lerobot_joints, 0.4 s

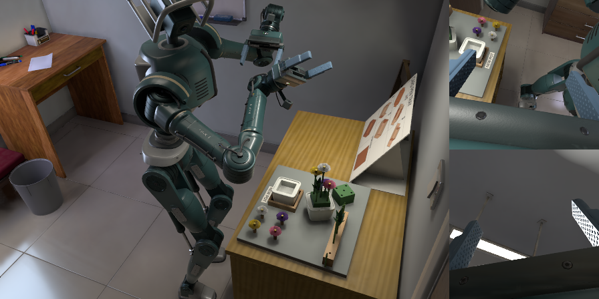R joints 72 32 -72 126 -43 -92 29, 500 -124 515, 82 -18 55, 51 66 -56, 110. L joints 56 36 -21 126 -65 88 -14, 306 66 408, -16 -83 -54, -98 18 1, 110. Torso joints 450. Base. Camera 480 -1176 1026, -20 76 -62, 98 20 -6
{"right_j1.pos": 71.7, "right_j2.pos": 32.1, "right_j3.pos": -72.1, "right_j4.pos": 125.9, "right_j5.pos": -43.3, "right_j6.pos": -91.7, "right_j7.pos": 29.0, "right_grip.pos": 100, "left_j1.pos": 56.3, "left_j2.pos": 36.2, "left_j3.pos": -20.8, "left_j4.pos": 126.4, "left_j5.pos": -65.1, "left_j6.pos": 88.5, "left_j7.pos": -14.3, "left_grip.pos": 100, "t1.pos": 450.4, "forward.pos": 0.0, "left.pos": 0.0, "turn_left.pos": 0.0}

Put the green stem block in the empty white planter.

{"right_j1.pos": 76.6, "right_j2.pos": 34.3, "right_j3.pos": -75.4, "right_j4.pos": 123.5, "right_j5.pos": -17.2, "right_j6.pos": -84.6, "right_j7.pos": 44.3, "right_grip.pos": 100, "left_j1.pos": 56.3, "left_j2.pos": 36.2, "left_j3.pos": -20.7, "left_j4.pos": 126.5, "left_j5.pos": -65.1, "left_j6.pos": 88.5, "left_j7.pos": -14.3, "left_grip.pos": 100, "t1.pos": 450.4, "forward.pos": 0.0, "left.pos": 0.0, "turn_left.pos": 0.0}
